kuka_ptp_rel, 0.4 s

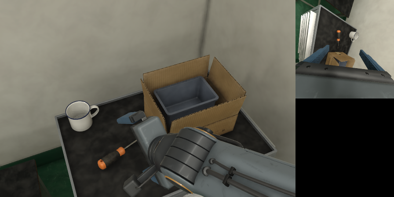R joints -68 -1 117 -23 24 -61, 301 545 284, 40 55 -73, 39 62 68, 128. Torso joints 689. Camera -37 366 858, 62 27 -73, 38 -92 -2

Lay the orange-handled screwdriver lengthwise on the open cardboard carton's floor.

PTP_REL {A1 3.32, A2 7.81, A3 1.67, A4 10.43, A5 -13.36, A6 19.51}
